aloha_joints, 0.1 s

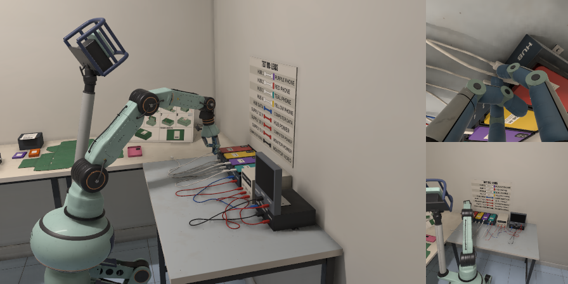R joints -27 27 68 -10 67 28, 558 254 72, 13 1 -99, 99 2 13, 16, tips 0 28 101, 7 4 145, -10 6 148. Torso joints 74. Base. Camera 125 -1567 710, 22 93 -30, 97 -24 -2
[-0.475, 0.468, 1.184, -0.167, 1.166, 0.491, 0.11, 0.000, 0.028, 0.101, 0.007, 0.004, 0.145, -0.010, 0.006, 0.148, 0.074, 0.000, 0.000, 0.000]

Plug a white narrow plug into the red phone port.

[-0.474, 0.469, 1.180, -0.168, 1.164, 0.492, 0.19, 0.000, 0.027, 0.100, 0.014, 0.011, 0.145, -0.017, 0.011, 0.147, 0.074, 0.000, 0.000, 0.000]
